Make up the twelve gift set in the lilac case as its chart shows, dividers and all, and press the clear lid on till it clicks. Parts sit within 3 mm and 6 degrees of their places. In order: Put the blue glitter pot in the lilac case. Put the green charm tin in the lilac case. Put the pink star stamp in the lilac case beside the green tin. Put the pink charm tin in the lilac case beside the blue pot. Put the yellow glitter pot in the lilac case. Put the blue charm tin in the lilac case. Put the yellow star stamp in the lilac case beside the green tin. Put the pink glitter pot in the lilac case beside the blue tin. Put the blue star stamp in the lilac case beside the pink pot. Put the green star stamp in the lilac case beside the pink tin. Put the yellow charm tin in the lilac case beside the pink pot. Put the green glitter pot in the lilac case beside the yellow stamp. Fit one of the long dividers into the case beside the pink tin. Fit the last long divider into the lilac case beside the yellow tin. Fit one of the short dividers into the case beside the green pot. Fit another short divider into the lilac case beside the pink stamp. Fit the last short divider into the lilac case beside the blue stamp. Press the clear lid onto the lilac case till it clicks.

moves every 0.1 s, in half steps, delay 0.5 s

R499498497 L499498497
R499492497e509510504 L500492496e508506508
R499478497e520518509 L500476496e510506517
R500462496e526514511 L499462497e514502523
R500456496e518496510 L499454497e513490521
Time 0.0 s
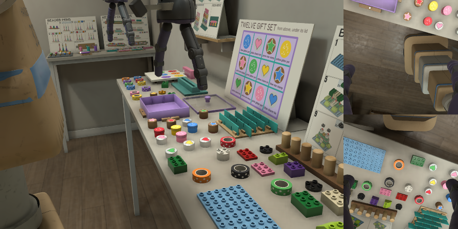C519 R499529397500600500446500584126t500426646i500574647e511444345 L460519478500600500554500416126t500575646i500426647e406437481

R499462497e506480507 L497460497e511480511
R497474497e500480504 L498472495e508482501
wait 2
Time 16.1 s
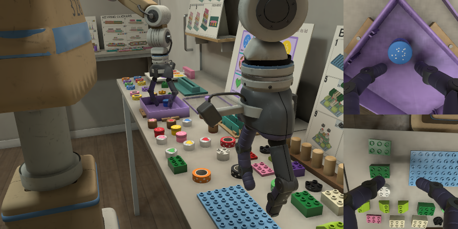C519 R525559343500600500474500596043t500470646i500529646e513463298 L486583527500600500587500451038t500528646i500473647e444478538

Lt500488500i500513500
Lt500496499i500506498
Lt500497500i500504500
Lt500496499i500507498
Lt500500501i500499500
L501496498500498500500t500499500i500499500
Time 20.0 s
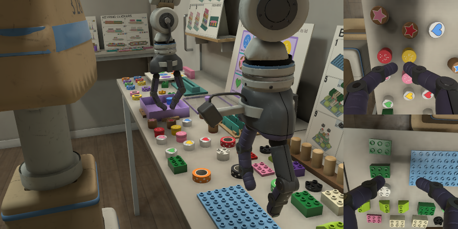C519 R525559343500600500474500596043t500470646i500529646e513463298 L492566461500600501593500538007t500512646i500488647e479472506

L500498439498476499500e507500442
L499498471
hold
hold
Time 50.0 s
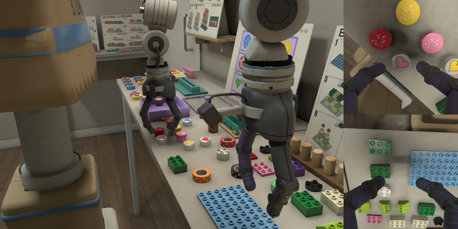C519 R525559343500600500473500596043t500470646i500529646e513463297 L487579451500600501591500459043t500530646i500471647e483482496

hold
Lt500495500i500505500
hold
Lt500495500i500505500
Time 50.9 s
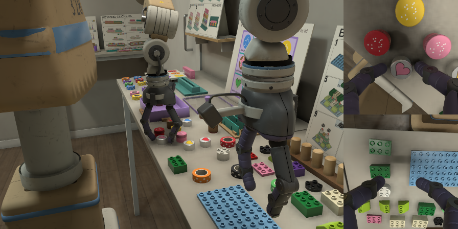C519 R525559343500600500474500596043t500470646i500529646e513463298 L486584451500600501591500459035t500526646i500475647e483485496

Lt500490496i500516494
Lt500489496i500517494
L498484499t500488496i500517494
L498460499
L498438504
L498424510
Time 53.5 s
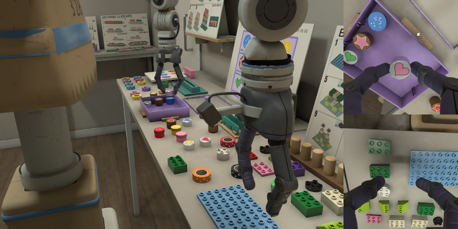C519 R525559343500600500474500596043t500470646i500529646e513463297 L492571522499600500587501451025t500520646i500479646e449471535

hold
hold
hold
hold
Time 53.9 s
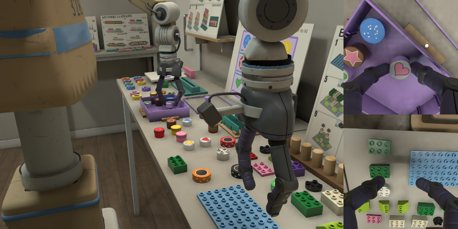C519 R525559343500600500473500596043t500470646i500529646e513463297 L492582523499600500587501450025t500520646i500479646e451477534

L499496497
L500496496
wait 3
Lt500494498i500509497
Lt500501500i500501500
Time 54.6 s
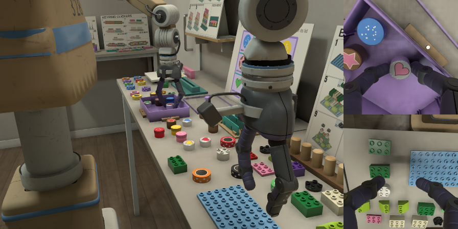C519 R525559343500600500474500596043t500470646i500529646e513463297 L492583523500600500587500450025t500520646i500479646e452478534

Lt500502500i500498500
Lt500504500i500496500
Lt500505500i500495500
hold
Li500498500
hold
L494498493
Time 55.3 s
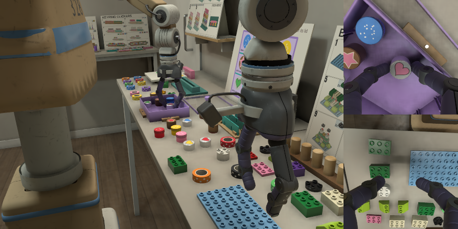C519 R525559343500600500473500596043t500470646i500529646e513463297 L493583523500600500587500450030t500523646i500477647e452478534

L488498482
L483498473e495510502
L482496471
L485498479
L492498488
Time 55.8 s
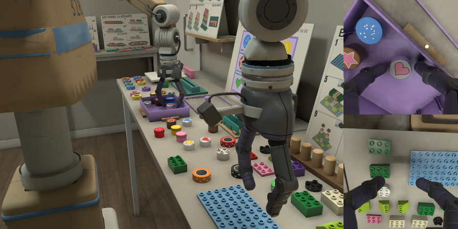C519 R525559343500600500474500596043t500470646i500529646e513463297 L493583523500600500587500450038t500527646i500473647e452478534

hold
hold
hold
Lt500488500i500512500
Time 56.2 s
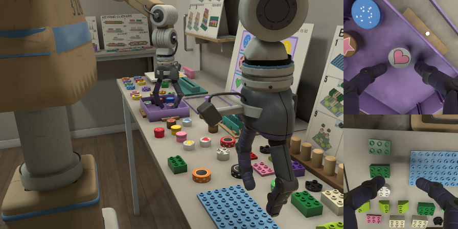C519 R525559343500600500474500596043t500470646i500529646e513463297 L490583518500600500587500450038t500527646i500473647e450479535

Lt500487500
Lt500488500i500512500
Lt500496499i500505499
Lt500493497i500510496
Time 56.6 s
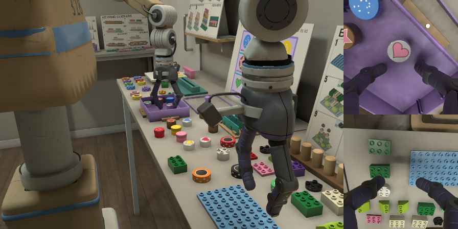C519 R525559343500600500473500596043t500470646i500529646e513463297 L489583517500600500587500450038t500527646i500473647e450479534

Lt500497499i500503499
Lt500495499i500507498
Lt500493497i500510496
Lt500501501i500499501
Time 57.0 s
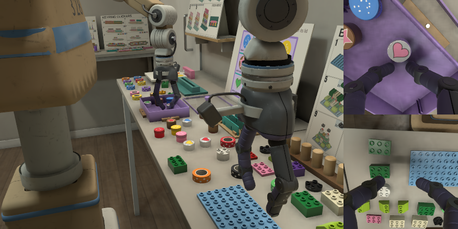C519 R525559343500600500473500596043t500470646i500529646e513463297 L489583517500600500587500450013t500514646i500485647e450479534

Lt500505502i500495503
hold
L497498501500498500500
L500498504
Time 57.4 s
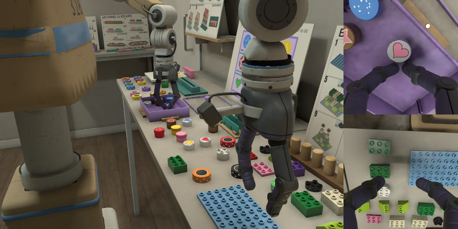C519 R525559343500600500474500596043t500470646i500529646e513463297 L489583517500600500587500450000t500508644i500493644e450479534

L504496510
L507496514
L507496518
L506498516
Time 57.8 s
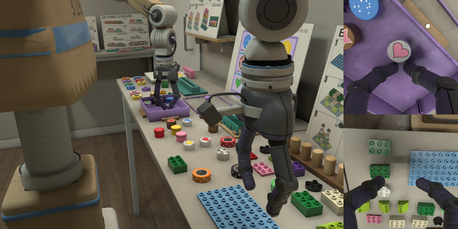C519 R525559343500600500474500596043t500470646i500529646e513463297 L489583517500600500587500450006t500512646i500489646e450479534

hold
hold
hold
L499496502501498498500
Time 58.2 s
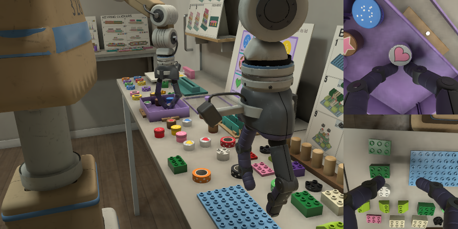C519 R525559343500600500474500596043t500470646i500529646e513463297 L491583520500600500587500451007t500512646i500489647e451479534

L500498504
L502498505500496500500
L502498505
L504496506
L502496505500498500500
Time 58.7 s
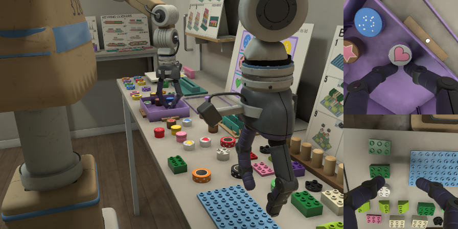C519 R525559343500600500473500596043t500470646i500529646e513463297 L491583521500600500587500451007t500512646i500489647e451479534

L501496503
hold
L498498499
hold
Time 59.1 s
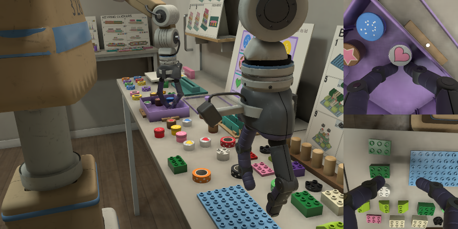C519 R525559343500600500474500596043t500470646i500529646e513463297 L492583522500600500588500453007t500512646i500489647e451479534

L498496499
L497486497
L495474496
L495454496
L498438495
L500432480500498500500
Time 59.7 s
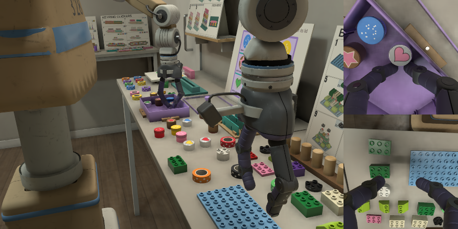C519 R525559343500600500473500596043t500470646i500529646e513463297 L493583523500600500589500453007t500512646i500489647e451479534

L500440463
L502460438500498500500
L505480417499496502500
L506494398499496502500
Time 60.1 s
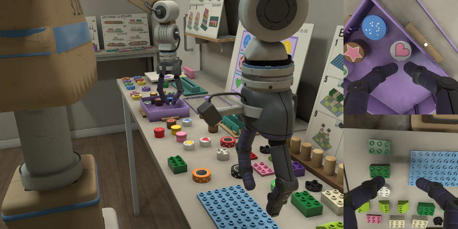C519 R525559343500600500474500596043t500470646i500529646e513463297 L492576522500600500589500453007t500512646i500489647e449475535

L508498384500496500500
L507498375500494500500e574502443
L509498376e576500433
L509498378497494501500
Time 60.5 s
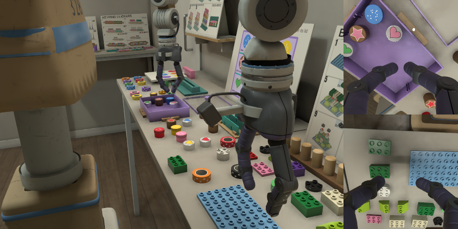C519 R525559343500600500474500596043t500470646i500529646e513463297 L493567515501600500589499455007t500512646i500489647e450471535

L506498388497494501500
L503498410498496499500
L502498438500498500500
L501498468
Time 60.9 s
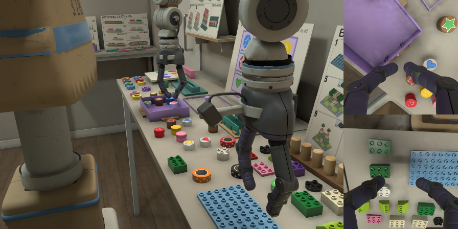C519 R525559343500600500474500596043t500470646i500529646e513463298 L495566490500600501591500458007t500512646i500489647e466471523

hold
hold
hold
hold
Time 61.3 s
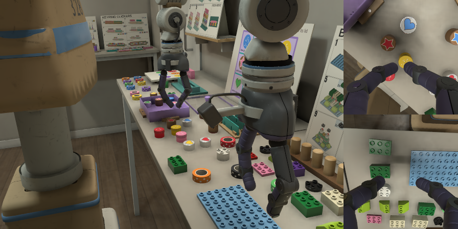C519 R525559343500600500473500596043t500470646i500529646e513463297 L497566468500600500592500461007t500512646i500489647e476473510

hold
L497498503
hold
hold
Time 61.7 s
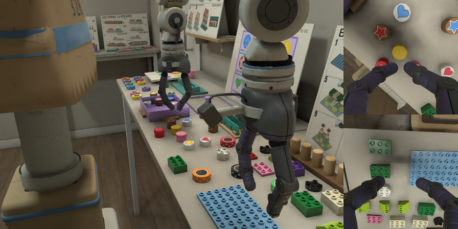C519 R525559343500600500473500596043t500470646i500529646e513463297 L497566466500600500592500461007t500512646i500489647e477473509

hold
L497518501t500512500i500488500
L495536502t500518500i500482500
L495546502
L497544503
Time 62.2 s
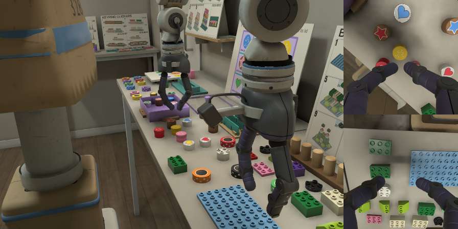C519 R525559343500600500474500596043t500470646i500529646e513463297 L497566466500600500592500461007t500512646i500489647e477473509

L497538501
L497530501
L497528501
L497526501
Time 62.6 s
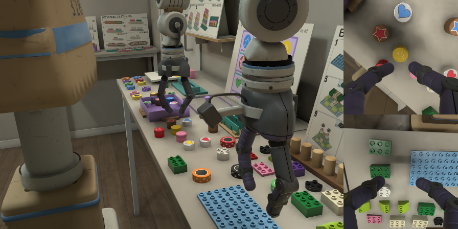C519 R525559343500600500474500596043t500470646i500529646e513463297 L497571466499600500592501461033t500526646i500476647e477478509

L497514501
hold
L497498501
hold
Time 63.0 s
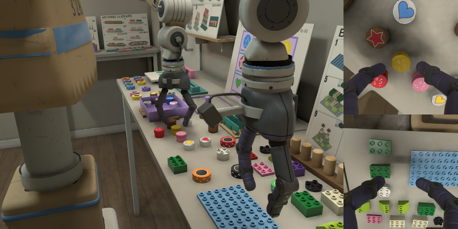C519 R525559343500600500473500596043t500470646i500529646e513463297 L497579466499600500592501461043t500530646i500471647e477482508

Lt500495500i500505500
hold
Lt500495500i500505500
Lt500495500i500505500
Lt500496500i500505500
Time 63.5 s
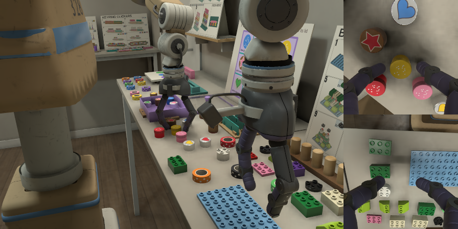C519 R525559343500600500474500596043t500470646i500529646e513463297 L497582466500600500592500461043t500530646i500471647e477484507

Lt500496500i500505500
Lt500499500i500502500
Lt500496498i500507497
Lt500491497i500514495
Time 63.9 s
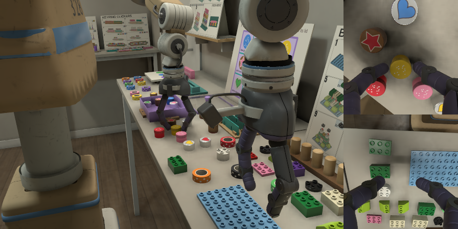C519 R525559343500600500474500596043t500470646i500529646e513463297 L497582466500600500592500461032t500525646i500476647e477484507

Lt500489496i500516494
L497494501
L497474501t500489497
L497448501500498500500i500516495
L497430507500492500500
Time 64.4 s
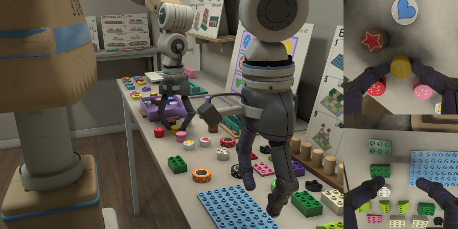C519 R525559343500600500474500596043t500470646i500529646e513463297 L497582466500600500592500461026t500522646i500479646e477484507

L495428517500484500500
L495446537500466500500e480460531
L494468560500444500500e469472543
L493488582500422500500e460476553
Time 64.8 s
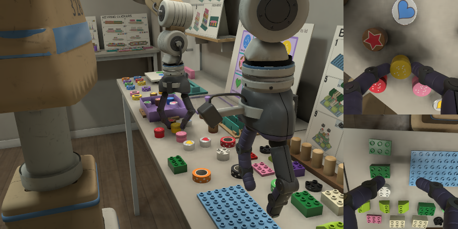C519 R525559343500600500473500596043t500470646i500529646e513463297 L497577466500600500592500462025t500521646i500480646e477481508

L493496597500408500500e450488557
L492496605500400500500e443496558
L490498605499400502500
L494498595500408500500
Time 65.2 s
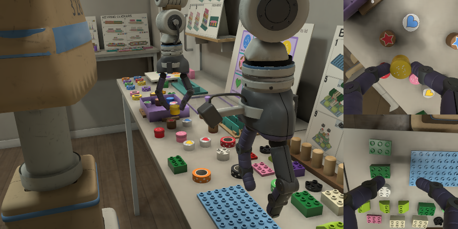C519 R525559343500600500474500596043t500470646i500529646e513463297 L496567473500600500599500485025t500521646i500480646e473473515

L494504586500418500500
L494522565500436500500
L495542548502454501500
L496554524503476499500
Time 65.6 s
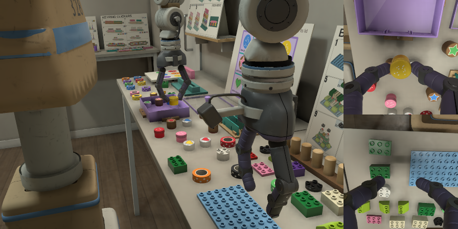C519 R525559343500600500474500596043t500470646i500529646e513464297 L496566491500600500590500543025t500521646i500480646e464472524

L498556510
L498544499
L499528497
L498512499
